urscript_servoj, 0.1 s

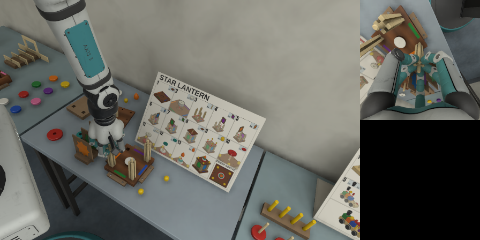R joints -20 26 139 11 13 -107, 374 128 116, 1 5 -100, -43 90 4, 11, tips 0 -16 142, 13 -3 142, 5 11 141, -6 10 141, -13 -3 142. Torso joints 784. Base. Camera 214 -346 755, 50 51 -70, 79 -59 13
servoj([-0.3529, 0.4607, 2.4292, 0.2007, 0.2258, -1.8619])
rq_move(238)
set_thumb([0.000, -0.016, 0.142])
set_index([0.013, -0.003, 0.142])
set_middle([0.005, 0.011, 0.141])
set_ring([-0.006, 0.010, 0.141])
set_little([-0.013, -0.003, 0.142])
set_torso([0.784])
set_base([0.000, 0.000, 0.0000])

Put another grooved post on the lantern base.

servoj([-0.3520, 0.4712, 2.4276, 0.2020, 0.2158, -1.8646])
rq_move(217)
set_thumb([0.000, 0.013, 0.118])
set_index([-0.025, 0.004, 0.104])
set_middle([-0.005, -0.022, 0.112])
set_ring([0.010, -0.021, 0.108])
set_little([0.024, 0.008, 0.103])
set_base([0.000, 0.000, -0.0001])
